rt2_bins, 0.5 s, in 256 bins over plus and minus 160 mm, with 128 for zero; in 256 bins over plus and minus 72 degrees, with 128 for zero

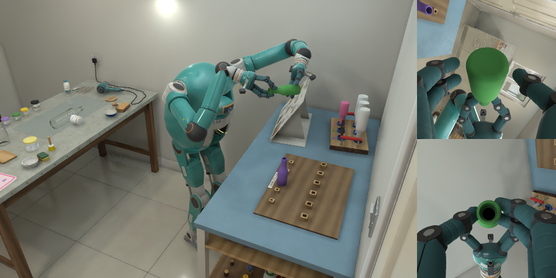R 496 -51 422, 84 46 -30, -41 18 -89, 16, tips 0 -15 145, 12 17 146, -12 19 147. L 544 36 415, 39 -84 -37, 42 -20 89, 65, tips 0 42 145, 12 -41 147, -12 -40 146. Base. Camera 1342 -1241 1037, -62 59 -51, 69 72 -1

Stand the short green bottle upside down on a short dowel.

0 128 128 128 128 128 128 251 128 128 129 128 128 128 128 127 127 128 128 128 128 128 128 161 128 123 128 128 133 128 128 133 128 128 128 128
